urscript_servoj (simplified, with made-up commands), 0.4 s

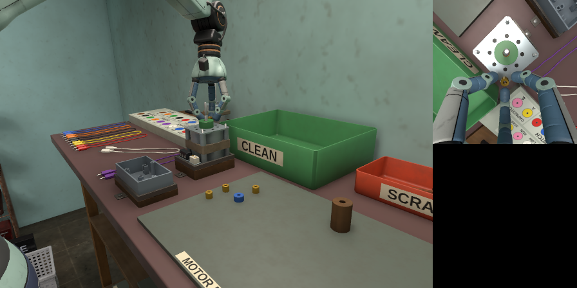R joints -24 48 61 -9 79 -80, 531 212 123, -19 -20 -96, -31 94 -13, 26, tips 0 -21 147, 18 10 147, -18 11 147. Torso joints 288. Base. Camera 93 -427 300, 55 77 -31, 80 -59 -5
servoj([-0.4188, 0.8412, 1.0676, -0.1547, 1.3834, -1.3966])
rq_move(209)
set_thumb([0.000, -0.021, 0.147])
set_index([0.018, 0.010, 0.147])
set_middle([-0.018, 0.011, 0.147])
set_torso([0.288])
set_base([0.000, 0.000, 0.0000])

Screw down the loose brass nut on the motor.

servoj([-0.4169, 0.8309, 1.0856, -0.1507, 1.3619, -2.3566])
rq_move(219)
set_thumb([0.000, -0.016, 0.147])
set_index([0.013, 0.007, 0.147])
set_middle([-0.014, 0.008, 0.147])
